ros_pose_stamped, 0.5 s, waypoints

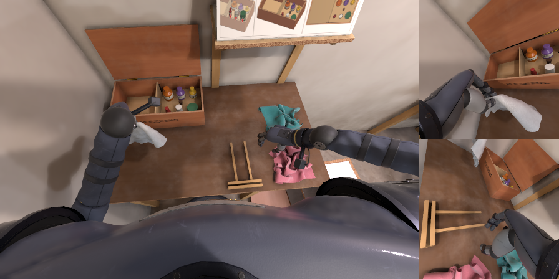R 343 -267 133, 1 1 -100, 65 76 1, 40, tips 15 19 124, 23 74 125, 7 74 125, -10 40 66, -21 39 59. L 442 236 246, 8 5 -100, -85 -52 -9, 0, tips 14 -34 125, 24 -48 125, 6 -50 125, -10 -43 56, -22 -42 51. Base. Head -6 66. Camera 110 -6 781, 41 -4 -91, -10 -100 0
right_pose: {position: {x: 0.3434, y: -0.2670, z: 0.1329}, orientation: {x: 0.346, y: 0.938, z: 0.006, w: 0.003}}
right_gripper: {position: 0.0402}
right_thumb: {thumb_x: 0.0149, thumb_y: 0.0189, thumb_z: 0.1244}
right_index: {index_x: 0.0234, index_y: 0.0739, index_z: 0.1252}
right_middle: {middle_x: 0.0066, middle_y: 0.0742, middle_z: 0.1253}
right_ring: {ring_x: -0.0097, ring_y: 0.0399, ring_z: 0.0661}
right_little: {little_x: -0.0214, little_y: 0.0393, little_z: 0.0592}
left_pose: {position: {x: 0.4423, y: 0.2365, z: 0.2457}, orientation: {x: -0.871, y: 0.489, z: -0.021, w: 0.039}}
left_gripper: {position: 0.0002}
left_thumb: {thumb_x: 0.0136, thumb_y: -0.0336, thumb_z: 0.1247}
left_index: {index_x: 0.0239, index_y: -0.0480, index_z: 0.1250}
left_middle: {middle_x: 0.0060, middle_y: -0.0495, middle_z: 0.1254}
left_ring: {ring_x: -0.0102, ring_y: -0.0431, ring_z: 0.0560}
left_little: {little_x: -0.0220, little_y: -0.0417, little_z: 0.0506}
base: {forward: 0.0000, left: 0.0000, turn_left: 0.000}
head: {pan: -0.100, tilt: 1.149}

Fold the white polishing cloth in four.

right_pose: {position: {x: 0.3433, y: -0.2670, z: 0.1330}, orientation: {x: 0.345, y: 0.938, z: 0.006, w: 0.003}}
right_thumb: {thumb_x: 0.0148, thumb_y: 0.0189, thumb_z: 0.1244}
right_index: {index_x: 0.0237, index_y: 0.0739, index_z: 0.1251}
right_middle: {middle_x: 0.0065, middle_y: 0.0741, middle_z: 0.1254}
right_ring: {ring_x: -0.0097, ring_y: 0.0398, ring_z: 0.0661}
right_little: {little_x: -0.0210, little_y: 0.0393, little_z: 0.0587}
left_pose: {position: {x: 0.4467, y: 0.2647, z: 0.2437}, orientation: {x: -0.892, y: 0.450, z: -0.019, w: 0.044}}
left_gripper: {position: 0.0000}
left_thumb: {thumb_x: 0.0165, thumb_y: -0.0465, thumb_z: 0.1208}
left_index: {index_x: 0.0220, index_y: -0.0426, index_z: 0.1231}
left_middle: {middle_x: 0.0055, middle_y: -0.0437, middle_z: 0.1224}
left_ring: {ring_x: -0.0108, ring_y: -0.0426, ring_z: 0.0557}
left_little: {little_x: -0.0215, little_y: -0.0413, little_z: 0.0512}
base: {forward: 0.0001, left: 0.0000, turn_left: 0.000}
